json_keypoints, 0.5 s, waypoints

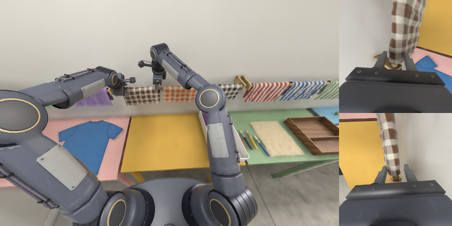R 642 47 386, 24 16 -96, 97 -2 24, 48. L 628 237 379, 64 0 -77, -77 0 -64, 48. Base. Head -3 49. Camera 52 -3 803, 66 -3 -75, -5 -100 0
{"right": {"points": [613.3, 28.0, 500.6, 609.4, 48.2, 377.7, 675.2, 46.5, 394.0]}, "left": {"points": [551.4, 236.4, 471.4, 601.7, 236.9, 357.2, 654.3, 236.9, 400.7]}, "base": [0.0, 0.0, 0.000], "head": [-0.052, 0.849]}

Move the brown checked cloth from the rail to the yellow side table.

{"right": {"points": [618.4, 31.8, 476.1, 615.0, 51.8, 353.1, 680.6, 50.1, 369.6]}, "left": {"points": [566.4, 236.3, 451.9, 617.1, 236.7, 337.9, 669.5, 236.8, 381.6]}, "base": [-0.1, 0.2, 0.000], "head": [-0.054, 0.849]}
